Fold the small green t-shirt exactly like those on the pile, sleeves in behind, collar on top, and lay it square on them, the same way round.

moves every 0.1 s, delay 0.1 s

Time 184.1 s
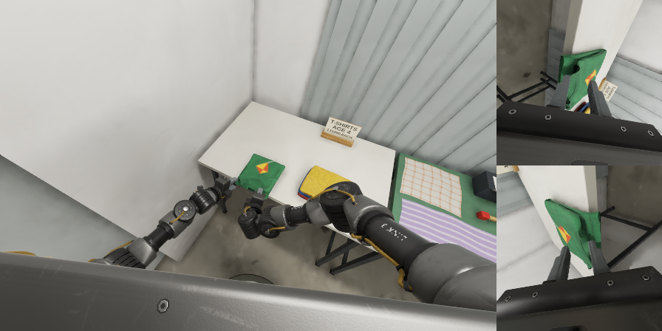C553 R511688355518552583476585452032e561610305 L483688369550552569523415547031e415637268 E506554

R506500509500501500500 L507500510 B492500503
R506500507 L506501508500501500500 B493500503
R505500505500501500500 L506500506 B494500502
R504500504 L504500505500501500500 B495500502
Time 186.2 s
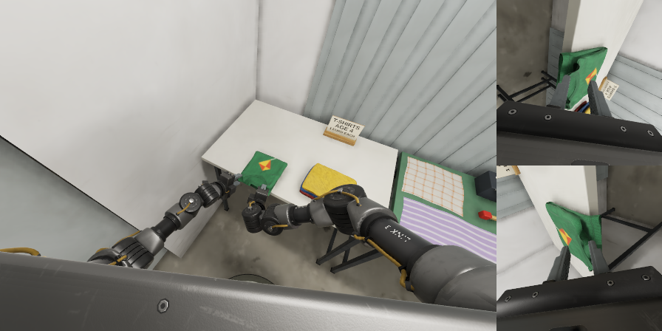C553 R515688359521553583475584452032e563612303 L487688374552553568525415547031e419636274 E506554

Re498516484
Re497517482
Re495517480
Re493517478
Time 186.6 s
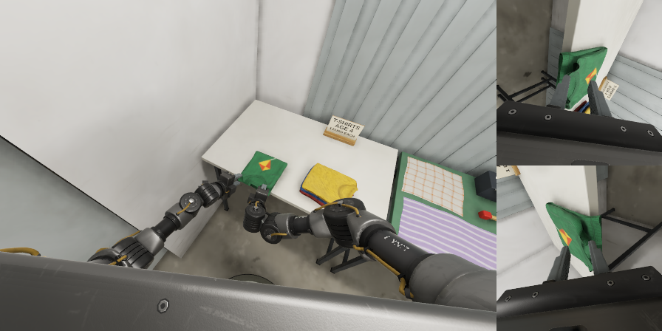C553 R515688360521553582475584452032e563619296 L487688374552553568525415547031e419636274 E506554

Re491518476
Re489518474
Re488517473
Re487516472
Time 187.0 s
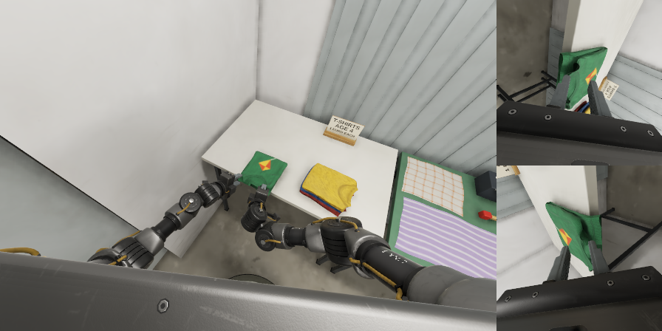C553 R515688360520553582475584452032e560626287 L487688374552553568525415547031e419636274 E506554

R499500500e485515472
Re484513472
R500499500e487508479
hold
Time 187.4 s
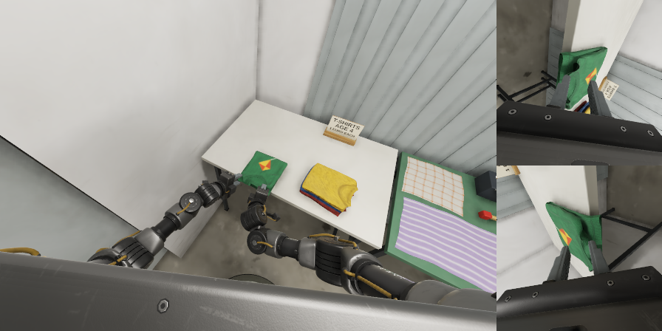C553 R515688360520553583475584452032e555632276 L487688374552553568525415547031e419636274 E506554

hold
hold
R500500500
L500499500
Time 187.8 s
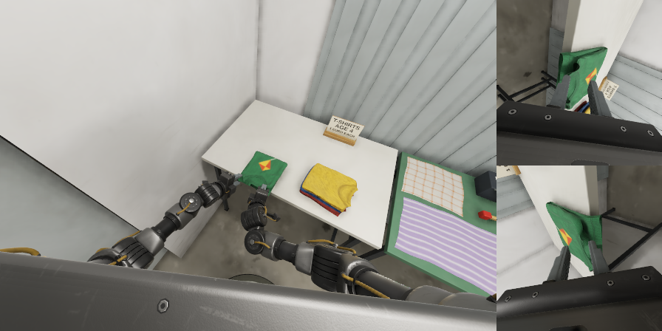C553 R515688360521552583475585453032e553633273 L487688374552553568525415547031e419636274 E506554

Re503506501 Le497506499
R500499500e505512502 Le495512499
Re506516504 Le494516498
Re506516505 Le494517499
